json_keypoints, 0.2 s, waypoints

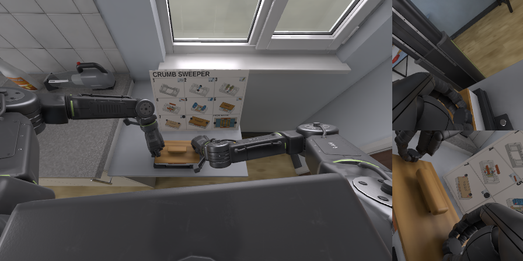R 323 -31 76, -1 0 -100, 90 45 -1, 19, tips 12 24 105, 20 56 106, 5 55 106, -8 36 47, -18 35 43. L 342 152 75, 0 -1 -100, 97 22 0, 19, tips 13 -23 105, 20 -55 105, 5 -55 106, -8 -36 47, -19 -35 43. Base. Head -5 62. Camera 119 -4 651, 47 -4 -88, -9 -100 0
{"right": {"points": [324.1, -31.3, 195.7, 305.8, -39.9, 75.9, 340.7, -22.6, 75.6], "thumb": [12.3, 23.9, 104.6], "index": [20.1, 55.7, 105.7], "middle": [5.0, 55.3, 105.6], "ring": [-8.5, 35.8, 47.0], "little": [-18.3, 34.7, 42.6]}, "left": {"points": [342.4, 152.4, 195.2, 361.0, 156.2, 75.1, 323.0, 147.4, 75.3], "thumb": [13.2, -23.3, 104.9], "index": [19.9, -54.6, 105.5], "middle": [4.9, -55.3, 105.6], "ring": [-8.3, -36.3, 46.7], "little": [-18.6, -35.3, 42.7]}, "base": [0.0, 0.0, 0.000], "head": [-0.087, 1.080]}

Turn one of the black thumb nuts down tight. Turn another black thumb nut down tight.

{"right": {"points": [324.2, -31.7, 196.1, 306.1, -42.3, 76.2, 340.4, -21.4, 75.9], "thumb": [12.4, 23.3, 104.6], "index": [20.1, 56.7, 105.7], "middle": [4.9, 56.0, 105.4], "ring": [-8.5, 34.7, 47.6], "little": [-18.2, 34.8, 43.6]}, "left": {"points": [341.3, 149.1, 195.6, 360.2, 155.8, 75.5, 321.4, 143.2, 75.7], "thumb": [13.2, -22.8, 104.6], "index": [19.9, -56.6, 105.5], "middle": [4.9, -56.1, 105.4], "ring": [-8.3, -36.0, 46.9], "little": [-18.2, -34.8, 43.2]}, "base": [0.1, 0.0, 0.000]}
